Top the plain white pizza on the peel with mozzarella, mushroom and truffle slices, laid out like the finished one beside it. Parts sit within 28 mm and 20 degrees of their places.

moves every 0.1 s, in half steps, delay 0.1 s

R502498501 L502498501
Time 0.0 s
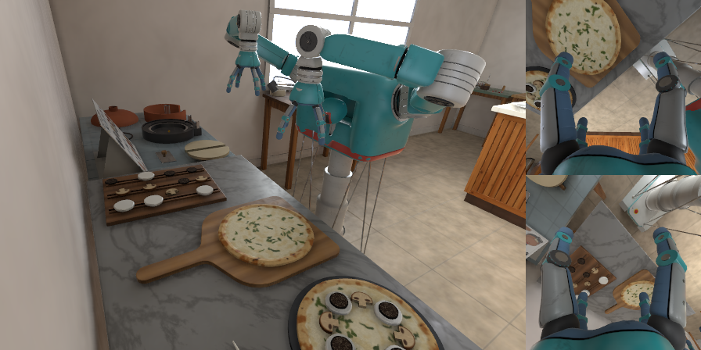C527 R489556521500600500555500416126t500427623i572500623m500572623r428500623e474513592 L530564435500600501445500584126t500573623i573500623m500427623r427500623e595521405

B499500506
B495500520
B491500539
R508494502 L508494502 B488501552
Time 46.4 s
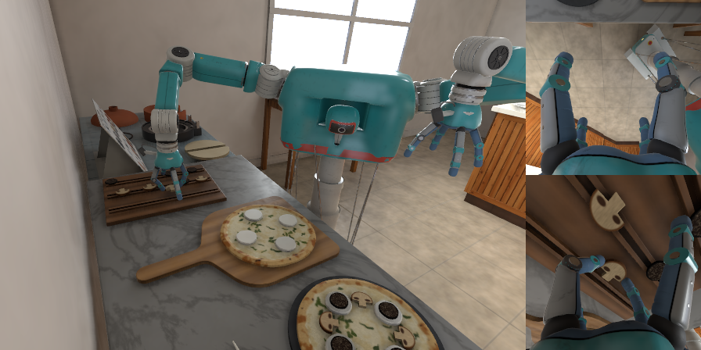C527 R436622455500600500584500554039t500475623i589500614m500527623r411500615e431537521 L606564404500600501403500522126t500573623i573500623m500427623r427500623e674521428

R581456480500520500500
R597476474500522500500
R603490472500522500500i501500499
R603498472500522500500e511512436
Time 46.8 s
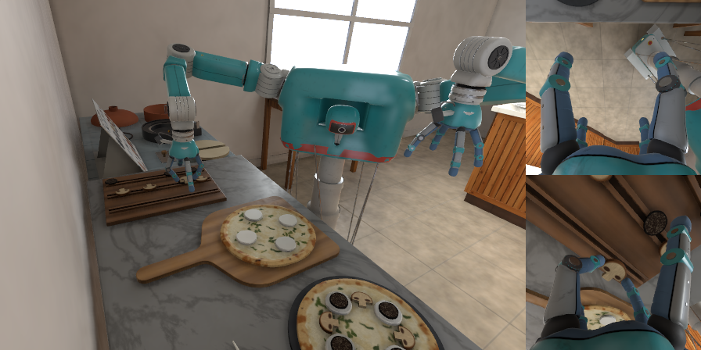C527 R451612451500600500591500541039t500475623i589500615m500527623r413500616e431535517 L606564404500600501403500522126t500573623i573500623m500427623r427500623e673521428

R603498472501522498500e515510432
R602498474501522498500i499500500e523512426
R602498474500522500500
R603498472500522500500
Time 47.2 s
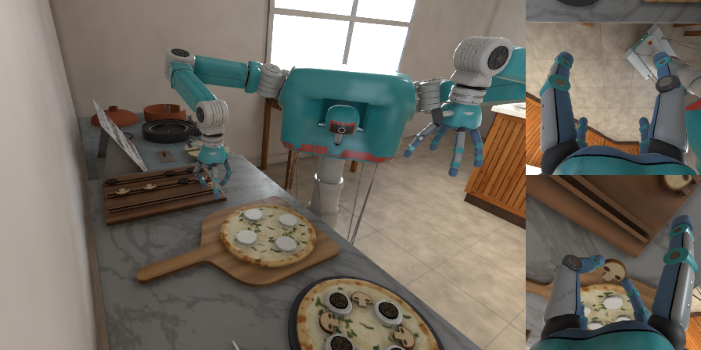C527 R474612444500600501597500526039t500475623i589500614m500527623r413500616e435537503 L606564404500600501403500522126t500573623i573500623m500427623r427500623e673521428

R603496472498522499500
R602498474498522499500
R602500474500522500500
R600508473500522500500
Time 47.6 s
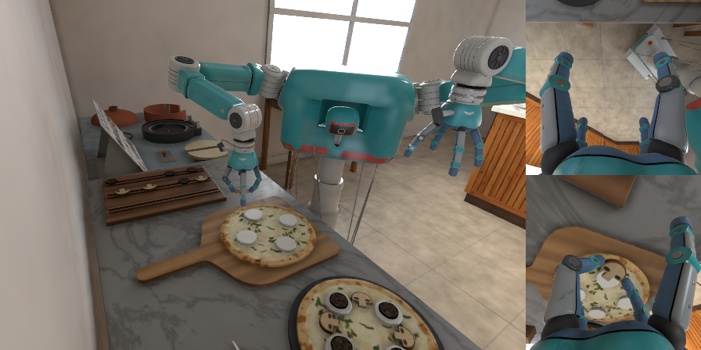C527 R496612438500600500600500510039t500475623i588500615m500527623r413500616e443541485 L606564404500600501403500522126t500573623i573500623m500427623r427500623e673522428

R593516474498522499500
R562526483498522499500
R529532494500520500500
R509524500500514500500
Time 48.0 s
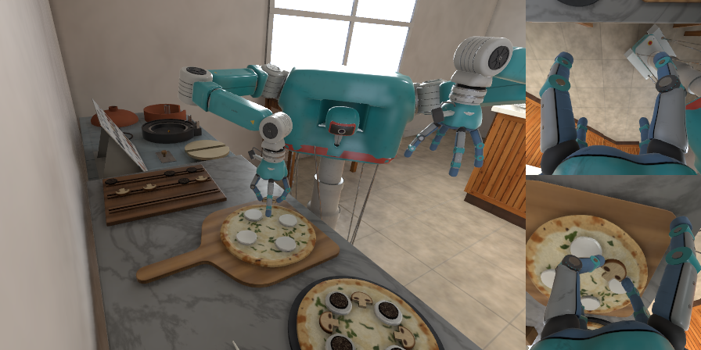C527 R515616433500600500600500493038t500475623i588500615m500527623r413500616e454546471 L606564404500600501403500522126t500573623i573500623m500427623r427500623e673522428

R502510501
R500502500498502499500
hold
R499498502500500500500
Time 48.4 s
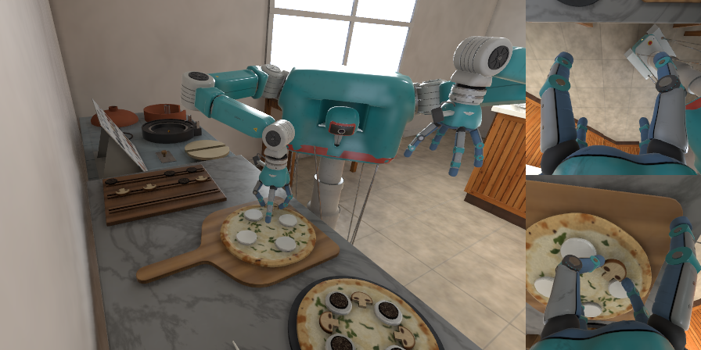C527 R516620432500600500599500486038t500475623i588500615m500527623r413500616e455549470 L606564404500600501403500522126t500573623i573500623m500427623r427500623e673522428

hold
R501498503
R503510504e504498497
R504524502500498500500e507508495
R504522502500496500500
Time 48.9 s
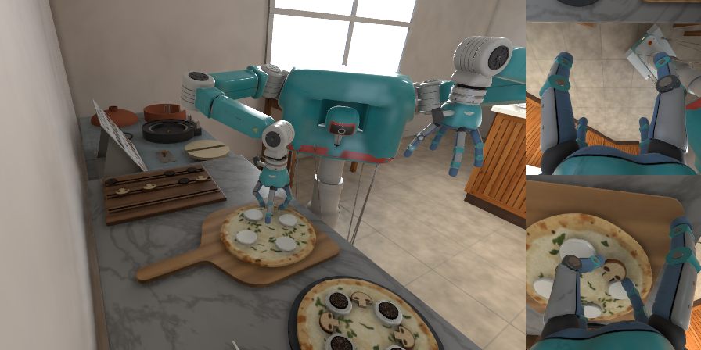C527 R516621433500600500599500486038t500475623i588500615m500527623r413500616e455549470 L606564404500600501403500522126t500573623i573500623m500427623r427500623e673521428

R503514504500496500500t500502500m500497500r497500497
Rt500501500m500499500r499500499
Rt500499500m500501500r499500500
R499498502t500498500m500502500
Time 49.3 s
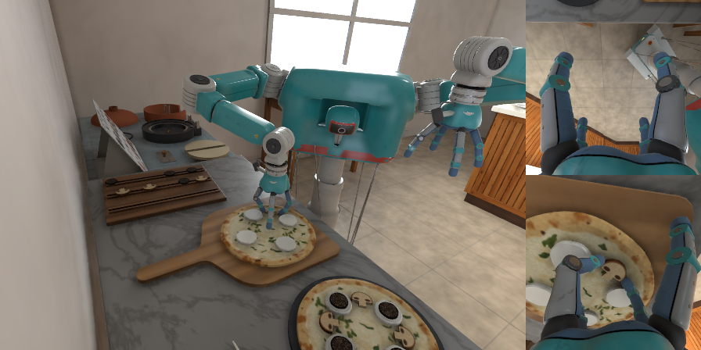C527 R516625433500600500599500489039t500475623i588500615m500527623r413500616e456551469 L606564404500600501403500522126t500573623i573500623m500427623r427500623e673521428

Rt500498500
hold
Rr501500501
hold
Rt500499500i504500498r496500497
R502496501t500498500i506500496m500501500r494500495
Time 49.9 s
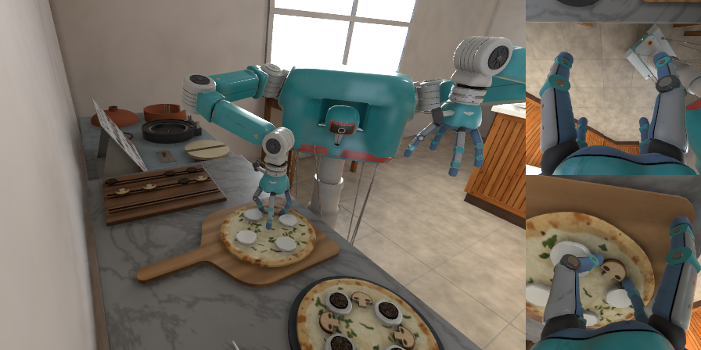C527 R516625433500600500599500489043t500472623i588500615m500529623r413500616e456551469 L606564404500600501403500522126t500573623i573500623m500427623r427500623e673521428

R502494501i506500495r493500494
R502484501r494500495
R498472504i503500497r494500495
R488456510r494500495
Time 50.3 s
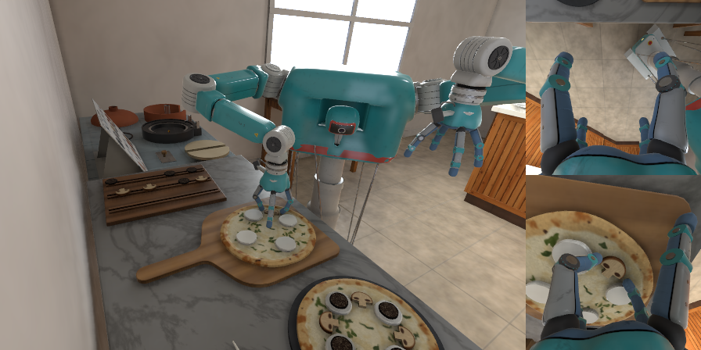C527 R516623432500600500599500489046t500470623i592500612m500529623r408500612e456550469 L606564404500600501403500522126t500573623i573500623m500427623r427500623e673521428

R479448516500502500500t500499500i503500497m500501500r497500497
R465454525500510500500
R454468535500520500500
R448482539500528500500r499500499
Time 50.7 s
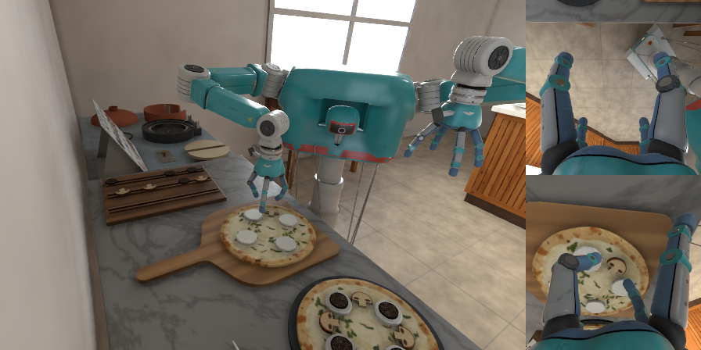C527 R510614436500600500599500483047t500470623i591500613m500530623r405500609e451544474 L606564404500600501403500522126t500573623i573500623m500427623r427500623e673521428

R445490540500532500500
R444494542500534500500
R444496542500536500500
R442498541502536501500
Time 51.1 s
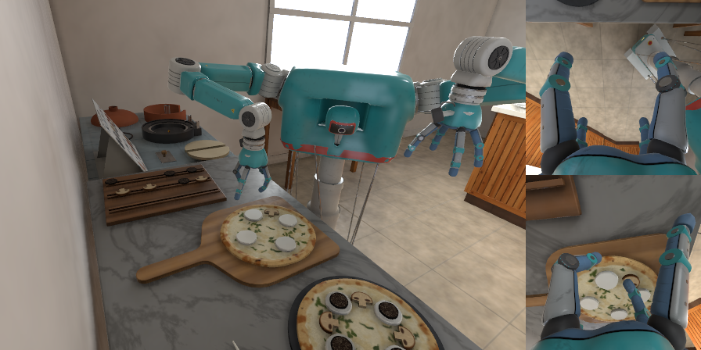C527 R498612445500600500592500460048t500469623i591500613m500530623r404500608e442541486 L606564404500600501403500522126t500573623i573500623m500427623r427500623e673521428

R443498539502534501500
R445498540500534500500
R445498540500534500500
R444498542500534500500e481478566
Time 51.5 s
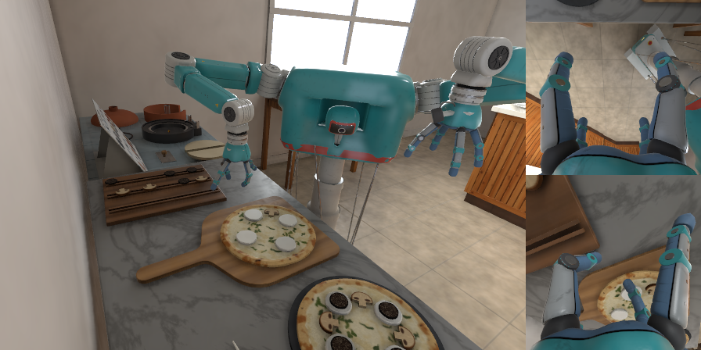C527 R486612453500600500578500437048t500469623i591500613m500530623r404500608e435539500 L606564404500600501403500522126t500573623i573500623m500427623r427500623e673521428

R442496541500536500500
R445496540500536500500
R445498540500534500500
R443498539500534500500
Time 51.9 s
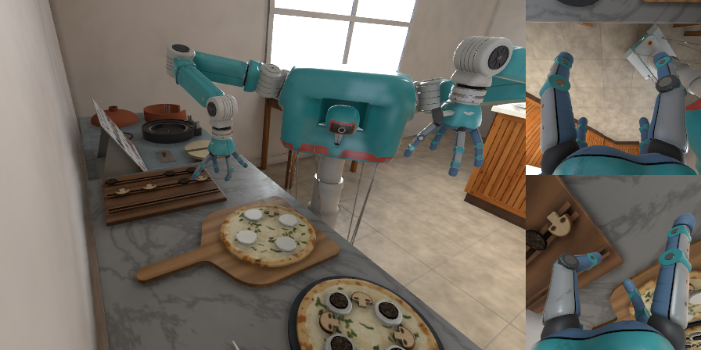C527 R474612462500600500559500419048t500469623i591500613m500530623r404500608e432535515 L606564404500600501403500522126t500573623i573500623m500427623r427500623e674521428

R442498541500534500500
R444498542500534500500
R447498541500534500500
R452496534500536500500
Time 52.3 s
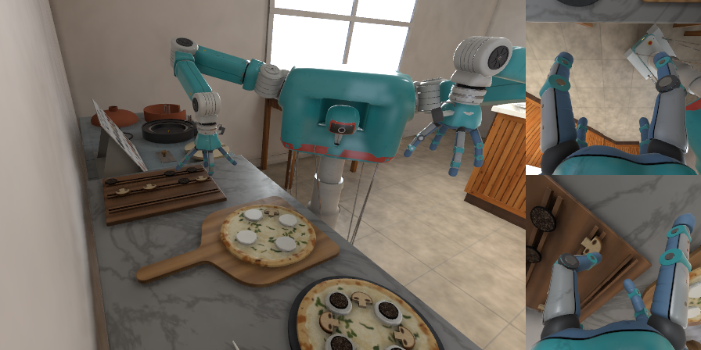C527 R461612471500600500536500407048t500469623i591500613m500530623r404500608e432530530 L606564404500600501403500522126t500573623i573500623m500427623r427500623e673521428

R460496527500534500500
R476498517500522500500
R489498508500510500500
hold
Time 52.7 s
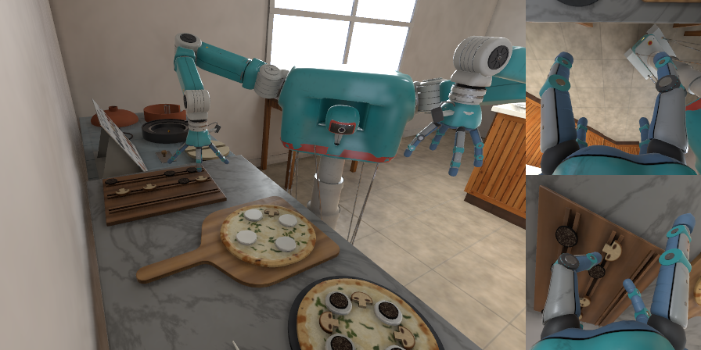C527 R454612476501600500516500401048t500469623i591500613m500530623r404500608e433527538 L606564404500600501403500522126t500573623i573500623m500427623r427500623e673521428

hold
hold
R502512505499492502500
R503528508499484502500
R505534509500478500500
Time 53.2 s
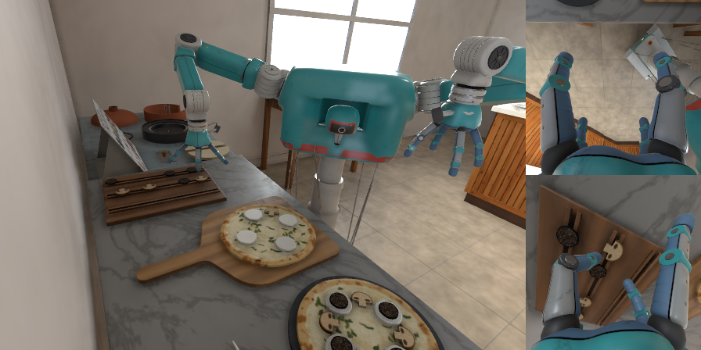C527 R454613476500600500518500402048t500469623i591500613m500530623r404500608e433527539 L606564404500600501403500522126t500573623i573500623m500427623r427500623e673521428

R503534508500474500500
R502534505500474500500
R500532504500476500500
R501524503500484500500
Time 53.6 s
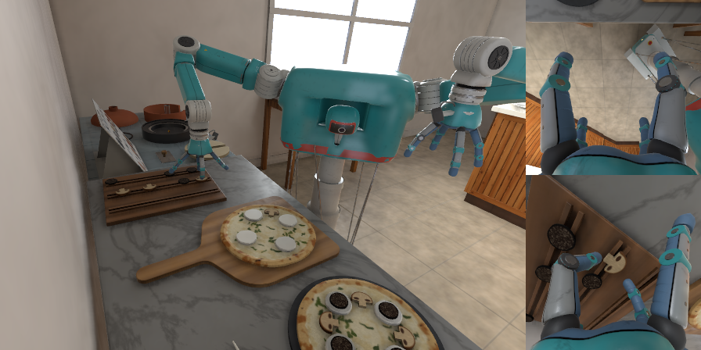C527 R455621477500600500535500406048t500469623i591500613m500530623r404500608e432530536 L606564404500600501403500522126t500573623i573500623m500427623r427500623e674521428

R501514503500492500500
R500504500
hold
R502498501
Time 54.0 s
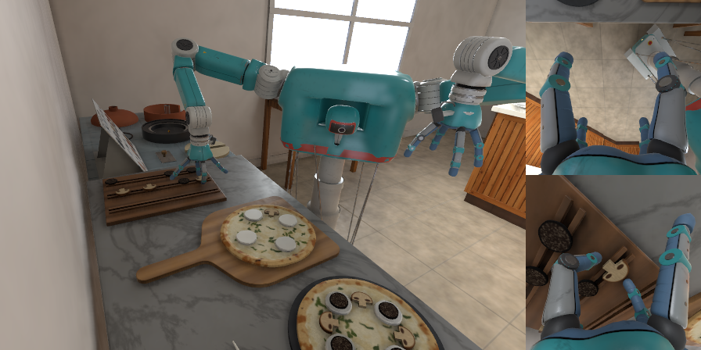C527 R455625478500600500543500409048t500469623i591500613m500530623r404500608e432532535 L606564404500600501403500522126t500573623i573500623m500427623r427500623e674521428

Rt500504500i505500496m500496500
Rt500512500m500488500
Rt500512500m500488500
Rt500503499m500497499
Rt500502499i499500500m500495498r503500502
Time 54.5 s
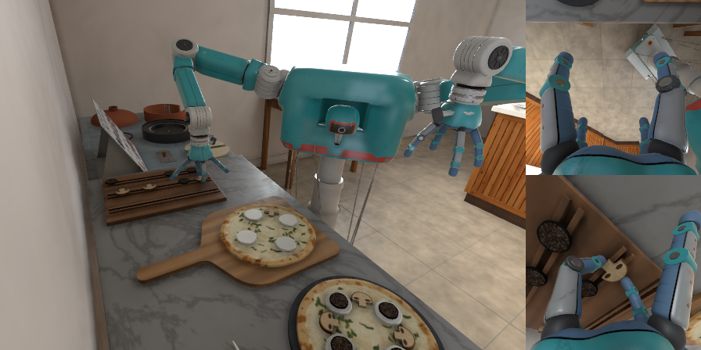C527 R455625477500600500542500409033t500478624i595500610m500524624r404500608e432532535 L606564404500600501403500522126t500573623i573500623m500427623r427500623e674521428

R499498502t500502498i498500502r504500504
Rt500505499i497500502m500493498
Ri495500504r504500503
Ri496500503r502500502
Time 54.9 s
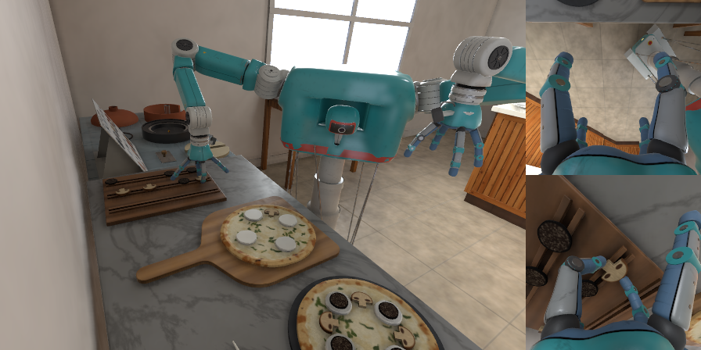C527 R455625478500600500542500409032t500477623i594500611m500523623r406500611e432532535 L606564404500600501403500522126t500573623i573500623m500427623r427500623e674521428

Ri496500503
Rr502500501
R502496501r501500500
R502486501
R502474501m500495499r501500501
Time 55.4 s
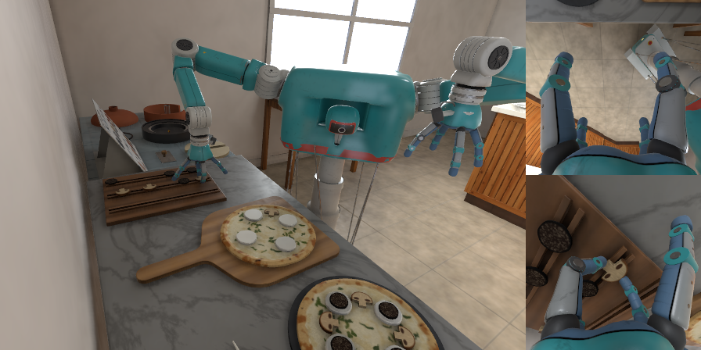C527 R455625478500600500542500409031t500478623i589500614m500522623r410500614e432532535 L606564404500600501403500522126t500573623i573500623m500427623r427500623e673521428

R503462499500510500500
R506456492500520500500
R511458481500528500500
R517464475500534500500
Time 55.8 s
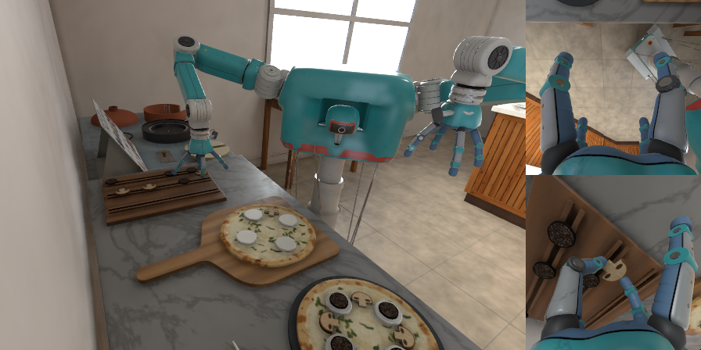C527 R455618477500600500536500407031t500478623i588500615m500522624r411500614e432529537 L606564404500600501403500522126t500573623i573500623m500427623r427500623e673521428

R522474468500536500500
R525482463500536500500
R527488462500536500500
R527490462500536500500e499508453
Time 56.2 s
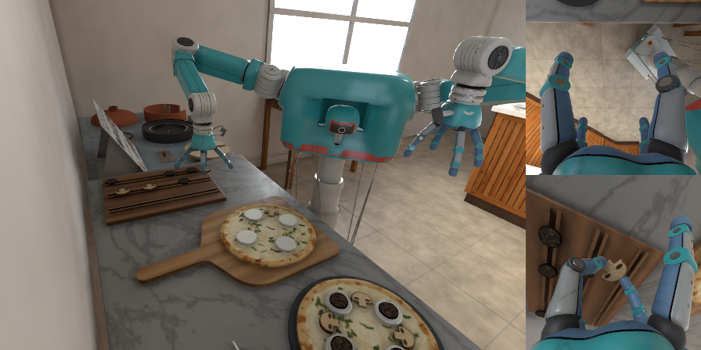C527 R460613470500600500510500401031t500479623i588500615m500522624r411500615e432530531 L606564404500600501403500522126t500573623i573500623m500427623r427500623e673521428

R527494462500536500500
R526496461500536500500
R526498461500536500500
R526498461498536499500
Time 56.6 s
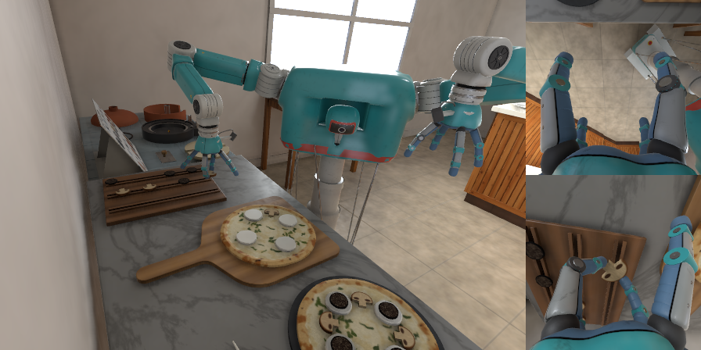C527 R466612461500600501483501401031t500479623i588500615m500522624r411500615e431533521 L606564404500600501403500522126t500573623i573500623m500427623r427500623e674521428

R527498462498536499500
R527496462499536502500
R526496461499536502500
R526498461500536500500
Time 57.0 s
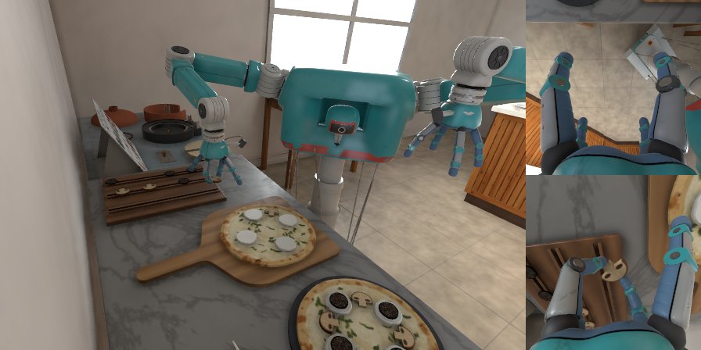C527 R471612452500600500457500410031t500479623i588500615m500522624r411500615e432536511 L606564404500600501403500522126t500573623i573500623m500427623r427500623e674521428

R527498462498536499500
R527498462498534499500
R526498461500534500500
R526496461500536500500e521502452
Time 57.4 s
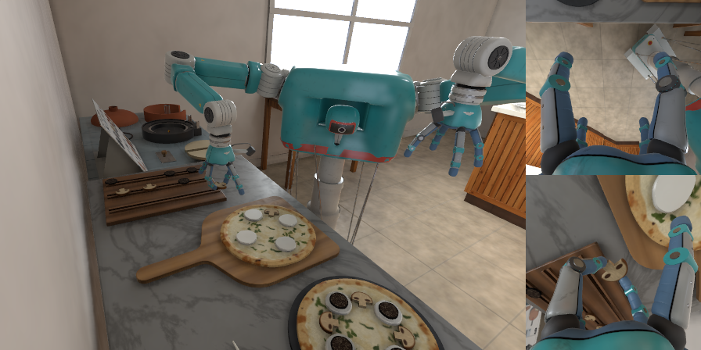C527 R477612444500600500434500424031t500479623i588500615m500522624r411500615e435539501 L606564404500600501403500522126t500573623i573500623m500427623r427500623e674521428

R527496462500536500500e522500455
R527496462498536499500e519508460
R527498462498536499500
R526498461500536500500
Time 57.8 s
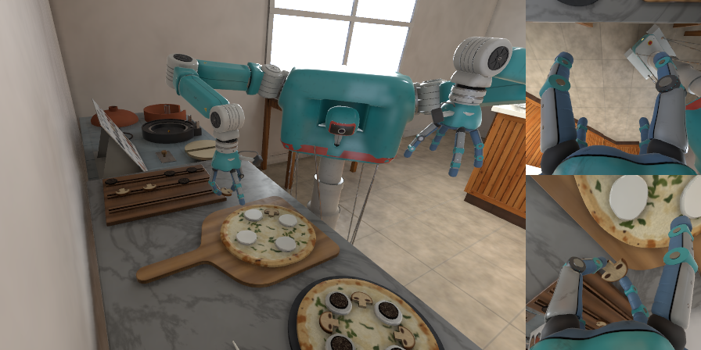C527 R483612435500600500417500445031t500479623i588500615m500522624r411500615e439540491 L606564404500600501403500522126t500573623i573500623m500427623r427500623e673521428

R527498462500536500500
R527498462499536502500
R527502462499534502500
R525504463498534499500
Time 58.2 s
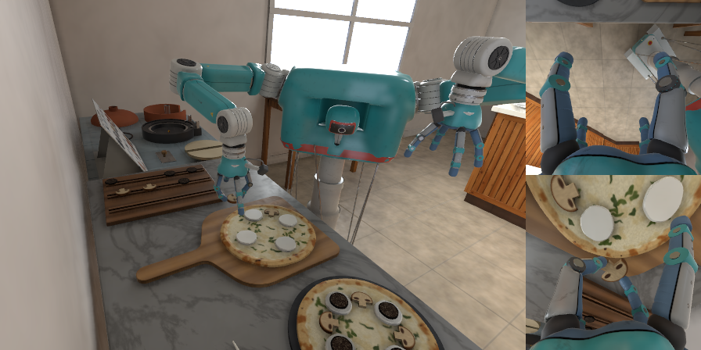C527 R488612426500600500405500470031t500479623i588500615m500522624r411500615e444542483 L606564404500600501403500522126t500573623i573500623m500427623r427500623e673521428

R525508463498536499500
R523514467500536500500
R519524476500536500500
R511532486500534500500
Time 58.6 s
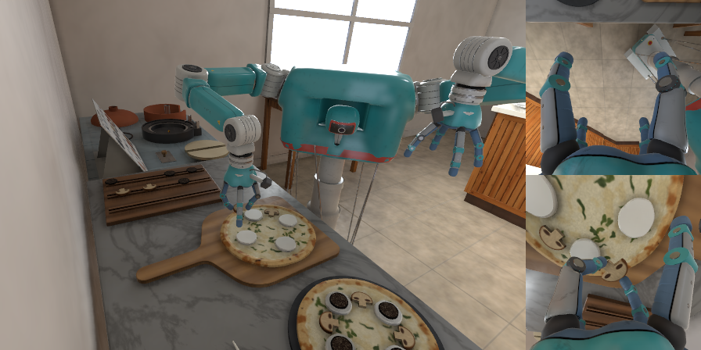C527 R494614418500600500400500496031t500479623i588500615m500522624r411500615e450545475 L606564404500600501403500522126t500573623i573500623m500427623r427500623e673521428

R503524495498522499500
R500510500498510499500
hold
hold
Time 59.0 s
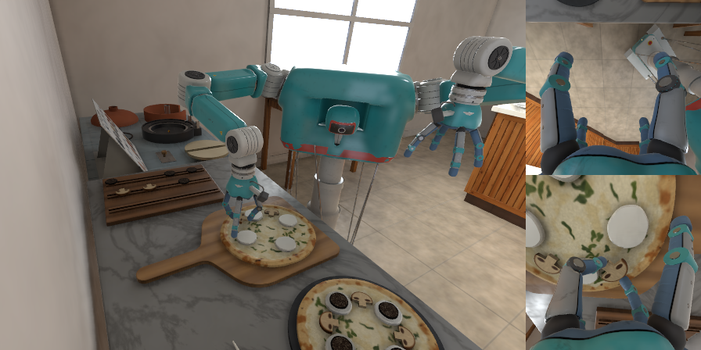C527 R495620416501600500401501514031t500479623i588500615m500522624r411500615e452548473 L606564404500600501403500522126t500573623i573500623m500427623r427500623e673521428

hold
R501512503499502502500e504500495
R503526504499504502500
R504522502500506500500
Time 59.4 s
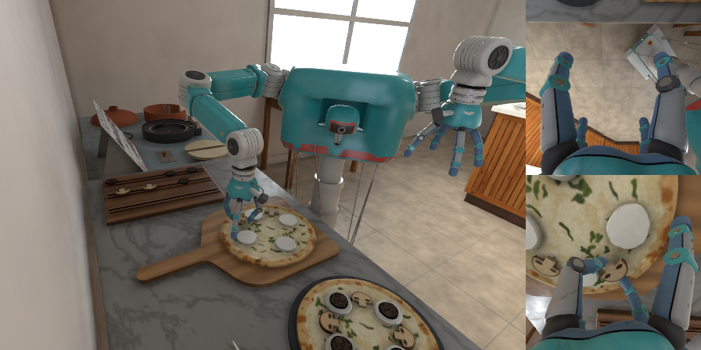C527 R495622416500600500401500515031t500479623i588500615m500522624r411500615e453548473 L606564404500600501403500522126t500573623i573500623m500427623r427500623e674521428

R501512503t500503499m500496498
R501504503500502500500t500501500m500499500
Rt500499500m500501500
Rt500498500m500502500
